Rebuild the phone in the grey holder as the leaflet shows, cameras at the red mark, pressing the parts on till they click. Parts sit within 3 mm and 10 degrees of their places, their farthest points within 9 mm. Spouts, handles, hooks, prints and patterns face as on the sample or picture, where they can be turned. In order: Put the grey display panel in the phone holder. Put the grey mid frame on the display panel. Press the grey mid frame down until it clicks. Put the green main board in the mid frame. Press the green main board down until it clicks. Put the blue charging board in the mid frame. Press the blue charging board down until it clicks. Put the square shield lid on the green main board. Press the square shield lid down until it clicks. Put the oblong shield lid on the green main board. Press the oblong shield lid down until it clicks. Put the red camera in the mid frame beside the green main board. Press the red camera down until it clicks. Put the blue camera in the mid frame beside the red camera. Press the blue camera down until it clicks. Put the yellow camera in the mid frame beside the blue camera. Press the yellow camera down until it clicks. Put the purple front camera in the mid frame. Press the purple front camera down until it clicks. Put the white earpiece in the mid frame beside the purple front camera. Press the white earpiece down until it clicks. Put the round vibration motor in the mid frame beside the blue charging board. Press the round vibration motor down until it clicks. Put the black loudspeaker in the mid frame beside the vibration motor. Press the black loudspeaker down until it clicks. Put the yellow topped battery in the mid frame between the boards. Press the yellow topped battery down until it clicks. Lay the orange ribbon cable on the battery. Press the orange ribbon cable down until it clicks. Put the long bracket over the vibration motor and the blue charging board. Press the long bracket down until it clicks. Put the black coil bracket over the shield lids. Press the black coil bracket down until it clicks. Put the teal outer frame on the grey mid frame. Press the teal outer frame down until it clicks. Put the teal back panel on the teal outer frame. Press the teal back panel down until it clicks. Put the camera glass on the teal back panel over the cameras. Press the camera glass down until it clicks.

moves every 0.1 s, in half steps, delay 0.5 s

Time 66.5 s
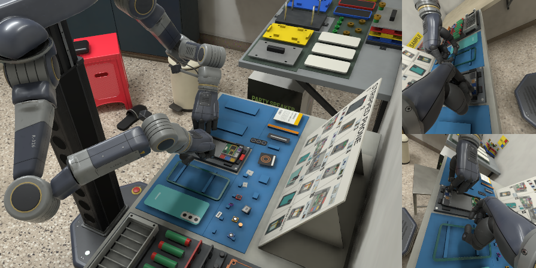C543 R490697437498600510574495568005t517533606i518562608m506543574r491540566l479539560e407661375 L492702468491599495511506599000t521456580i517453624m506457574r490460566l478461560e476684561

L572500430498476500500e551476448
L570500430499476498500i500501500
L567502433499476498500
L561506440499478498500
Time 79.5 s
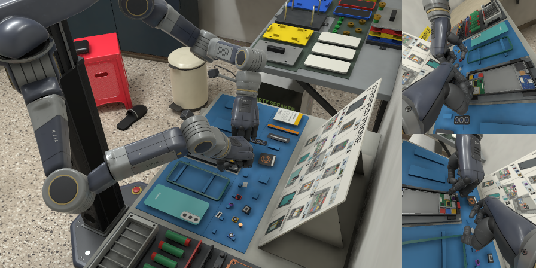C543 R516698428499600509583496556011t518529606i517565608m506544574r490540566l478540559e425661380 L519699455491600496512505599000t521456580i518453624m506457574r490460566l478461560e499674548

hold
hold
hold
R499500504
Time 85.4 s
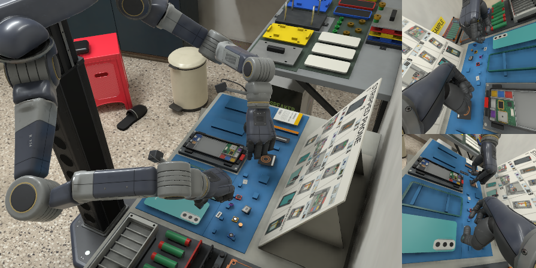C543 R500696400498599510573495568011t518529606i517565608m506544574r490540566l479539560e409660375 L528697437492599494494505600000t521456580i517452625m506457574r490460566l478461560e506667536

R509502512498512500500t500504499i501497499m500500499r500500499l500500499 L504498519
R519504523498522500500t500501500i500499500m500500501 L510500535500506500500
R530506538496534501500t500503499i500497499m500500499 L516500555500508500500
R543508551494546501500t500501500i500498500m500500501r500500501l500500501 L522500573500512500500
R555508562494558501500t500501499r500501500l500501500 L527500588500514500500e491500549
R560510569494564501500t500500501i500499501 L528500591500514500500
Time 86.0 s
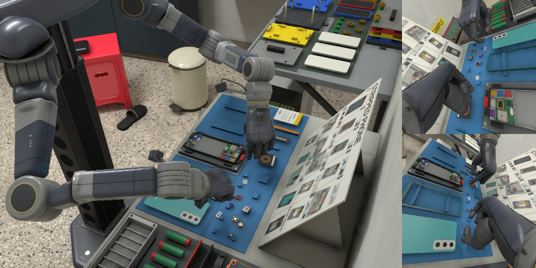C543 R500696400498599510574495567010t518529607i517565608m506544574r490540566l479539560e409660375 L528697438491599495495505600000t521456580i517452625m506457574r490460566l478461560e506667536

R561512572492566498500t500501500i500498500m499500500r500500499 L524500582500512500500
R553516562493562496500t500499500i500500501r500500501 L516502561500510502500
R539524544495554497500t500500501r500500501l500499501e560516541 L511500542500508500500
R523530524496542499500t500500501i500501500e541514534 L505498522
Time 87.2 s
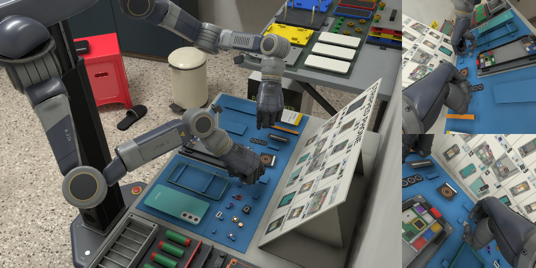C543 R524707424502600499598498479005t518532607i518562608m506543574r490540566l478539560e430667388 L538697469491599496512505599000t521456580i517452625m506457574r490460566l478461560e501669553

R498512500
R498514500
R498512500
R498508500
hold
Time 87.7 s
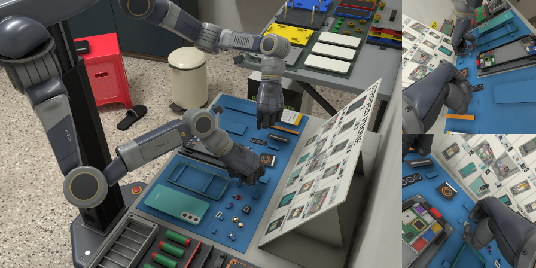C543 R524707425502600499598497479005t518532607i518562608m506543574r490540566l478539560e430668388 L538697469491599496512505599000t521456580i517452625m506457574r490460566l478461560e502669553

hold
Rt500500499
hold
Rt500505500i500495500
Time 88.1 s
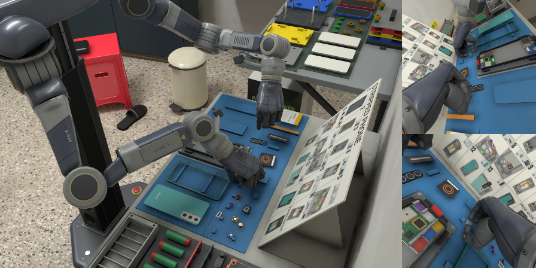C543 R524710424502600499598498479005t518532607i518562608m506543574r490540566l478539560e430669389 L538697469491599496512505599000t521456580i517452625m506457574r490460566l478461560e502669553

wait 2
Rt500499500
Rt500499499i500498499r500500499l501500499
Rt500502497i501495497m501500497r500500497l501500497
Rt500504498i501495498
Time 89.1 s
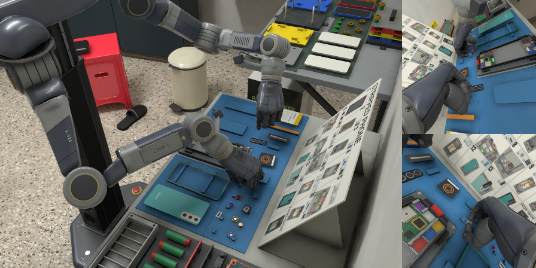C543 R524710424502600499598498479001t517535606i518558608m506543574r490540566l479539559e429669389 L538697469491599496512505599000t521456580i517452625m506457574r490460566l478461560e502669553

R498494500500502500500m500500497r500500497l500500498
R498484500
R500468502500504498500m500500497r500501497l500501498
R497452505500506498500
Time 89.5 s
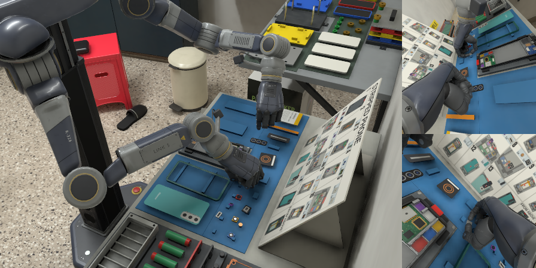C543 R524710424502600499598498479001t517535606i519558608m506543569r490540562l480539556e429669389 L538697469491599496512505599000t521456580i517452625m506457574r490460566l478461560e502669553

R490452526500510500500
R479466557500514502500m500501499r499501499l500501499e535492516
R471482580500518500500e540500530
R469492589500518500500e542506541
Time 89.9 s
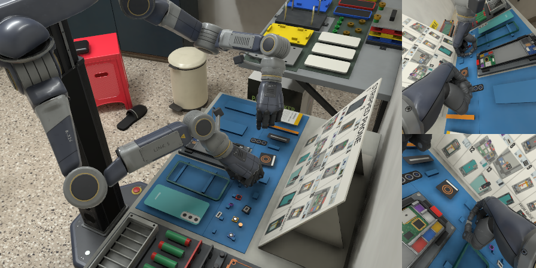C543 R524708424502600499597498478000t518535607i519557608m506543566r491540559l479539553e430669389 L538697469491599496512505599000t521456580i517452625m506457574r490460566l478461560e502669553

R473504582500518500500m500501499r500501499l500501499e539510546
R477516562500516500500e529512542
R485524540500512500500
R492524517500508500500
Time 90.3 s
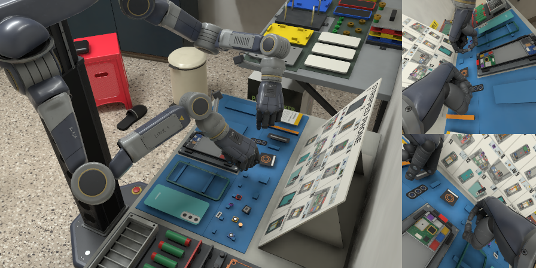C543 R521700433502600499595497469001t518535607i519557608m506544564r490541557l479540552e434667390 L538697468491599496512505599000t521456580i517452625m506457574r490460566l478461560e502669553

R497518503 L496498499
hold
R498500500500500500500
hold
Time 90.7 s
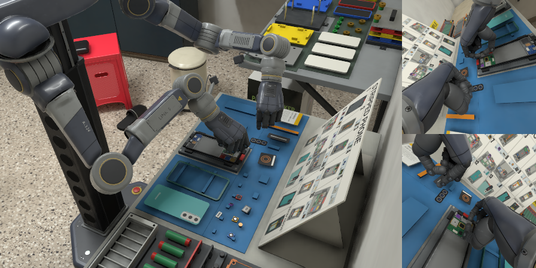C543 R516702449503600499590497457001t518535607i519557608m506545563r490542556l478541551e442669399 L538697469491599496512505599000t521456580i517452625m506457574r490460566l478461560e502669553

hold
hold
hold
R497498497
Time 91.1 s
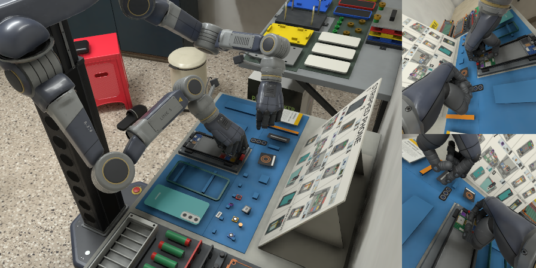C543 R516705450502600499589497455001t518535607i519557608m506545563r490542556l478542551e442671402 L538697469491599496512505599000t521456580i517452625m506457574r490460566l478461560e502669553

hold
R499498498
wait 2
R498502500500502502500
R498504500498504501500
R498506500
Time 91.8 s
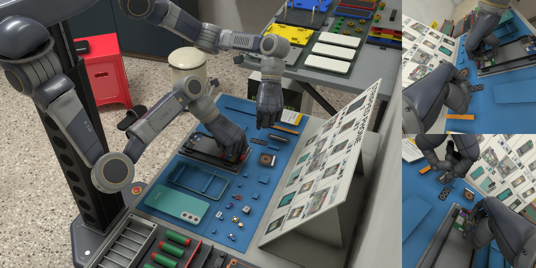C543 R516705449502600499589497455001t518535607i519557608m506545563r490542556l478542551e442671401 L538697469491599496512505599000t521456580i517452625m506457574r490460566l478461560e502669553

R499506498
hold
hold
R498500500
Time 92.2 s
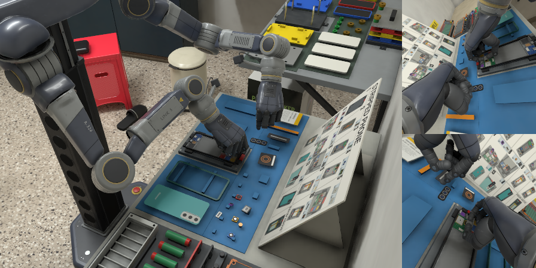C543 R516705449501600498589498454001t518535607i519557608m506545563r490542556l478542551e442671402 L538697469491599496512505599000t521456580i517452625m506457574r490460566l478461560e502669553

hold
hold
hold
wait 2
R498502501
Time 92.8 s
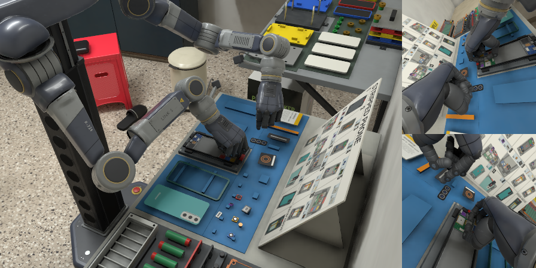C543 R516706449502600498588497453001t518535607i519557608m506545563r490542556l478542551e443671402 L538697469491599496512505599000t521456580i517452625m506457574r490460566l478461560e502669553

hold
R498500500500500502500
hold
Rt500503499i500498499
Rt500501500i500500501
Rt500498500i500502500
Rt500497500i500503500
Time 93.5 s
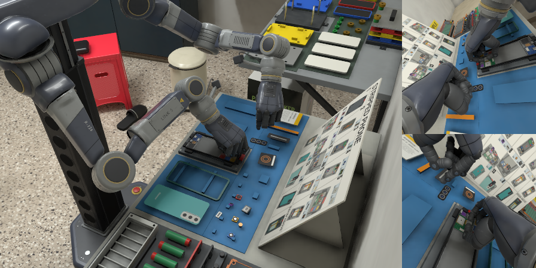C543 R516706449502600498588497453001t518535607i519557608m506545563r490542556l478542551e443671402 L538697469491599496512505599000t521456580i517452625m506457574r490460566l478461560e502669553

Rt500496500i500504500
Rt500498500
R498500500i499504501
hold
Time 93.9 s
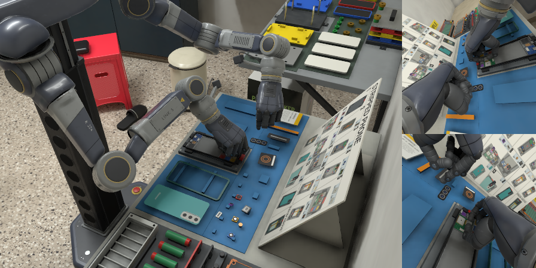C543 R516706449501600497588498453001t518535607i519557608m506545563r490542556l478542551e443671402 L538697469491599496512505599000t521456580i517452625m506457574r490460566l478461560e502669553

Ri499504501
hold
R499494498500498500500
R499484498500492500500
R499476494500482502500m500499502r500499501l500499501 L495500497
R500472484499470504500i500499500m500499506r500497503 L486500489
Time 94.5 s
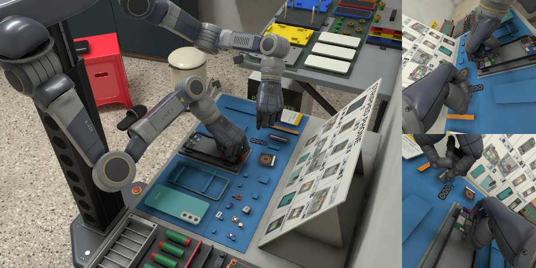C543 R516706449501600497589498453006t518531607i518561607m506545563r490542556l478542551e443671402 L538697469491599496512505599000t521456580i517452625m506457574r490460566l478461560e502669553

R499476469499458504500m500498507r500499506l500499504e474478451 L474500478
R501488453501446504500m500499507r500499505l501499504e460476441 L463502467
R503498443501438506500m500500506l501499506e452476440 L451502456
R504500439499436506500r500500502e457472445 L440504447
R504498439499434506500r500500502l500499504 L439504447
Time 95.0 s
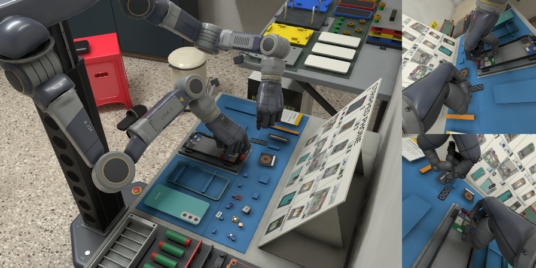C543 R516704448500600497591498460008t518531607i518563608m506545563r490542556l478541551e443670401 L538697468491599496512505599000t521456580i517452625m506457574r490460566l478461560e501669553

R504500439498434508500r500500502l500500502 L445502452e503504478
R504498439498434508500r500500502 L457502463
R503498441499434506500r500500502 L471502477
R503498443501434506500 L482500488
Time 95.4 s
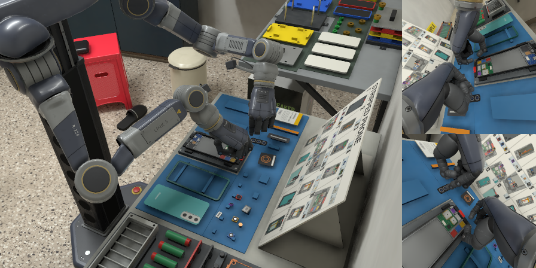C543 R517701439498600496600502497006t518531607i518563608m506543572r490540562l479540556e435665389 L530698462491599496512505599000t521456580i517452625m506457574r490460566l478461560e501671550

R503500445499434506500
R505504454499440504500
R501516467499450504500
R498522481499462504500
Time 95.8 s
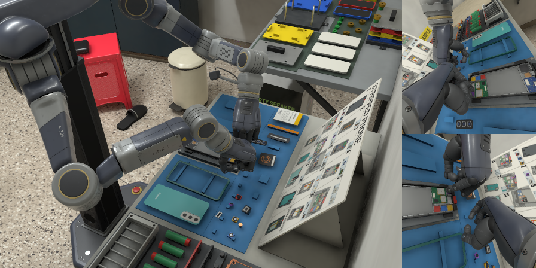C543 R518701426495600493589508544006t518531607i518563608m506543574r490540564l478539559e430657380 L519699451491600496512505599000t521456580i517452625m506457574r490460566l478461560e500672546

R496526491500474502500
R497520497500486502500
hold
R498500501498498500500
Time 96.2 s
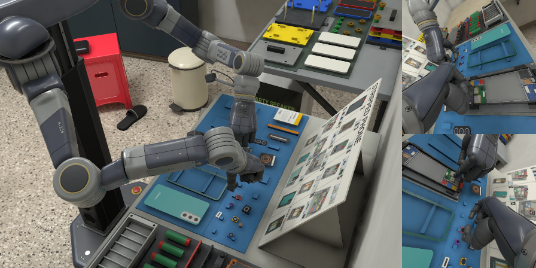C543 R519701413495599490559511580006t518531607i518563608m506543574r490540566l478539559e434653380 L517699449491600496512505599000t521456580i517452625m506457574r490460566l478461560e500673545

hold
hold
R498502500 L497506503
R498508500 L495514505
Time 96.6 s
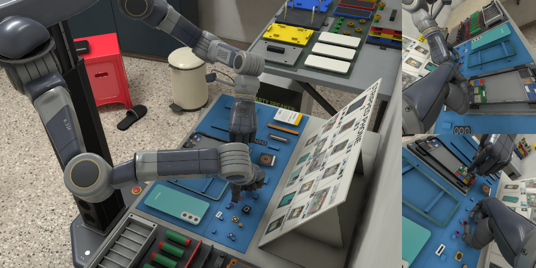C543 R519706410495599489541512590006t518531607i518563608m506543574r490540566l478539559e438653383 L517699449491599496512505599000t521456580i517452625m506457574r490460566l478461560e500673545

R498512501 L495520505
R498512501 L497520505
R498510500 L499520506
R498508500 L499526506502500500500
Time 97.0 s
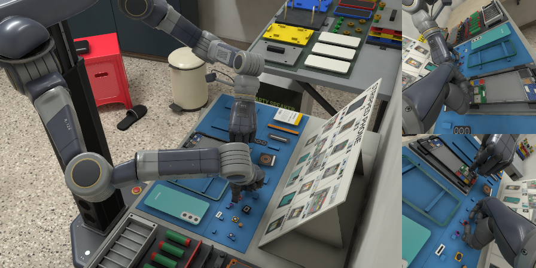C543 R519706410495599488540513591006t518531607i518563608m506543574r490540566l478539559e438653383 L517699449491599496512505599000t521456580i517452625m506457574r490460566l478461560e500673545

R500506500 L499526506
hold
Li500498501
hold
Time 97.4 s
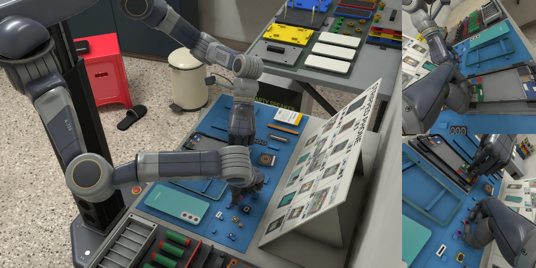C543 R519709410495599488540513591006t518531607i518563608m506543574r490540566l478539559e438654383 L517702450491599495512506599000t521456580i517453624m506457574r490460566l478461560e498675546

hold
Rt500505499i500495500 Li499497501
Rt500505500
hold
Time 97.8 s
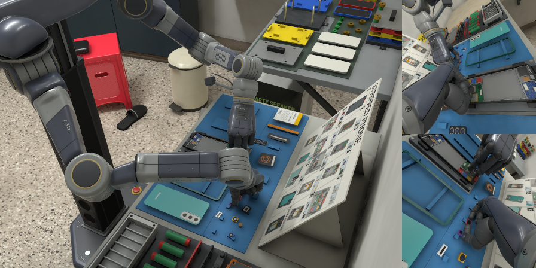C543 R519710410495599488540513591006t518531607i518562608m506543574r490540566l478539559e438654384 L517702450491599494511507599000t521456580i517454624m506457574r490460566l478461560e498675546

Rt500498500i500499500 Li499496501
Rt500501498i500497499m500500499r500500499l500500499
Rt500503497i501496498m500500497r500500497l501500497
Ri501496498
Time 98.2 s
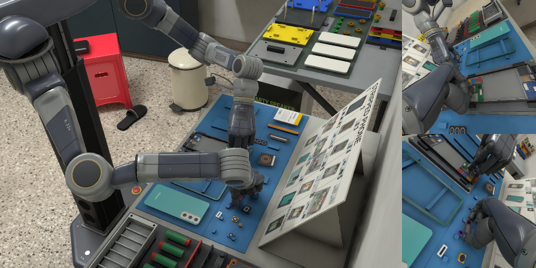C543 R519710410495599488540513591003t518534606i518560608m506543574r490540566l478539559e438654384 L517702450491599494511507599000t521456580i517454624m506457574r490460566l478461560e498675546

Rt501504498i501495498m500500497r500500497 Li499495502
Rm500500497r500500497l501500498
Rm500500497l500500498
Rm500500497r500500497l500500498
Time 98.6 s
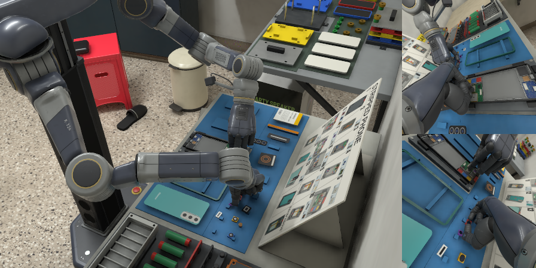C543 R519710410495599488540513591002t518534606i518559608m506543573r490540565l478539559e438654384 L517702450491599494511507599000t521456580i517454624m506457574r490460566l478461560e498675546

R500496500t500505498m500500497r500500497l500500498e501490496 L499520506
R500486500 L499510506
R499470504m500500497r500501498l500501498 L504496509
R498452508500502500500 L513478515
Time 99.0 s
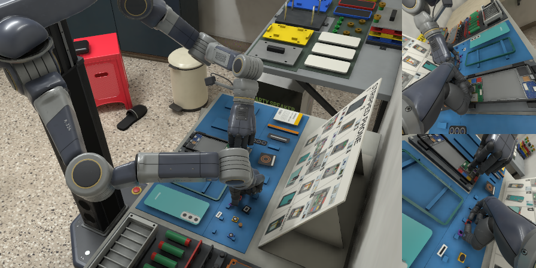C543 R519710410495599488541513591002t518533606i519558608m506543569r490540561l479539556e438654384 L517702450491599494511507599000t521456580i517453624m506457574r490460566l478461560e498675546

R492452527 L531468528
R481466557500502500500m500501499r499501499l500501499 L548476542i500502499
R475482580500502500500 L555490548i500503499e512480519
R474494593500502500500 L550498542
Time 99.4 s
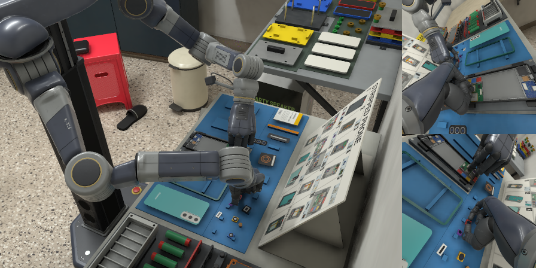C543 R519708410495599488540513591002t518533606i519558608m507543566r490540558l479539553e438653383 L517702450490599495512506599000t521456580i517451625m506457574r490460566l478461560e498675546

R474500595500504500500m500501499r500502499l500501499e504508507 L539498534i500502500
R474500593 L528498523i500501500
R476502578 L515498514
R479512563502502499500
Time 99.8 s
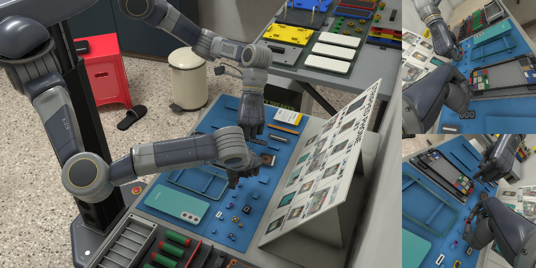C543 R517700418495599488542513590003t518533606i519558608m507544563r490541557l478541552e437651381 L525697457491599496512505599000t521456580i517450625m506457574r490460566l478461560e500672548

R486518542
R492522517500502500500
R496518501
hold
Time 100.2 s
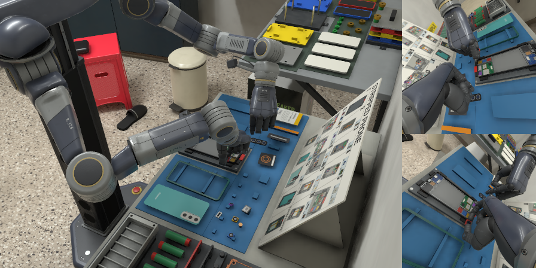C543 R512700438494599488544513589003t518533606i519558608m506545562r490543556l478542551e438653383 L533697464490599496512505599000t521456580i517453624m506457574r490460566l478461560e501670551

L498500500
hold
hold
R500500502500502500500
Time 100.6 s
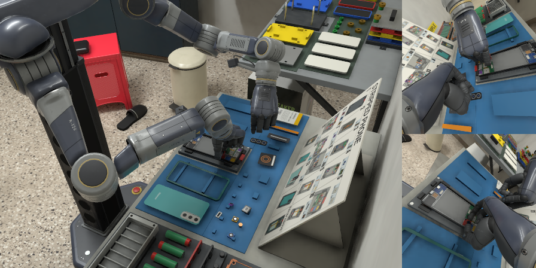C543 R509704446495599488545513588003t518533606i519558608m506545562r490543556l478542551e439656385 L533697464491599496512505599000t521456580i517452624m506457574r490460566l478461560e501670551

R500502502500504500500
R500502502500508500500
R502502500500510500500
R502502500
R500504502500504500500
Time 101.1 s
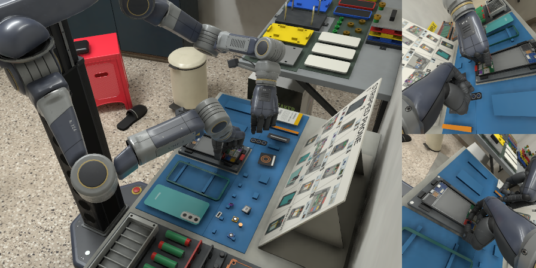C543 R509704445495599489545513588003t518533606i519558608m506545562r490543556l478542551e438657385 L533697464491599496512505599000t521456580i517452624m506457574r490460566l478461560e501670551

R498504501
hold
hold
Rt500502499i500498499
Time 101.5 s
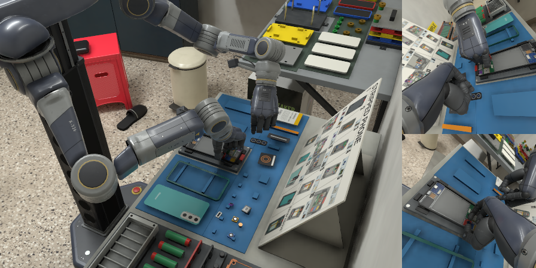C543 R510705446494599489550513586003t518533606i519558608m506545562r490543556l478542551e438657386 L533697464491599496512505599000t521456580i517452624m506457574r490460566l478461560e501670551

Rt500500499i500500501
Rt500498500i500502500
Rt500497500i500503500
Rt500497500i500504500
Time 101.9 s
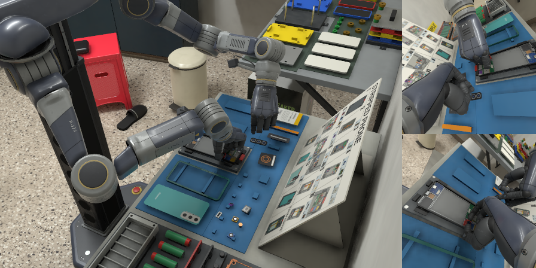C543 R510705446493599489551513585003t518533607i519558607m506545562r490543556l478542551e438658386 L533697464491599496512505599000t521456580i517452624m506457574r490460566l478461560e501670551

Rt500499500
Ri499503501m500500501r500500501l500500501
Rm500499502r500499502
R498492500m500499505r500500503l500500503 L493498496
